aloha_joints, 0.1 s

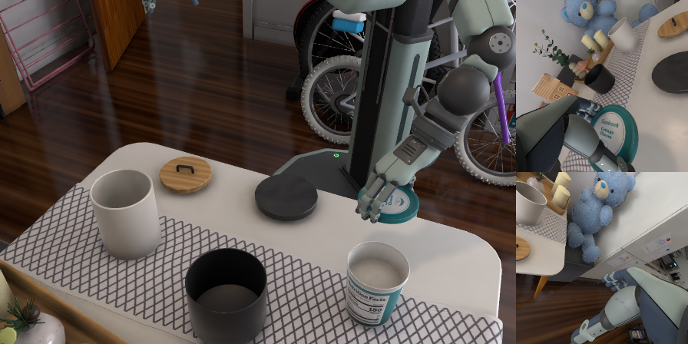R joints 128 -8 71 74 71 -7 -7, 541 72 269, 0 0 -100, 100 0 0, 81, tips 13 -10 103, 18 89 104, 3 90 105, -11 90 102. L joints 147 46 -67 83 -49 -13 -32, 349 646 133, 2 -4 -100, -97 -23 -1, 81, tips 13 17 100, 18 -89 104, 4 -89 105, -11 -85 102. Torso joints 661. Camera 754 1129 683, -28 -72 -64, -93 36 0
[2.572, 0.809, -1.166, 1.453, -0.855, -0.232, -0.556, 1.00, 0.013, 0.017, 0.100, 0.018, -0.089, 0.104, 0.004, -0.089, 0.105, -0.011, -0.085, 0.102, 2.241, -0.136, 1.233, 1.298, 1.247, -0.114, -0.122, 1.00, 0.013, -0.010, 0.103, 0.018, 0.089, 0.104, 0.003, 0.090, 0.105, -0.011, 0.090, 0.102, 0.661]

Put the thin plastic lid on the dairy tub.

[2.568, 0.851, -1.102, 1.248, -0.806, -0.351, -0.419, 0.97, 0.012, 0.013, 0.101, 0.018, -0.083, 0.106, 0.003, -0.090, 0.105, -0.010, -0.083, 0.103, 2.240, -0.140, 1.232, 1.293, 1.247, -0.115, -0.124, 1.00, 0.013, -0.010, 0.103, 0.018, 0.089, 0.104, 0.003, 0.090, 0.105, -0.011, 0.090, 0.102, 0.660]
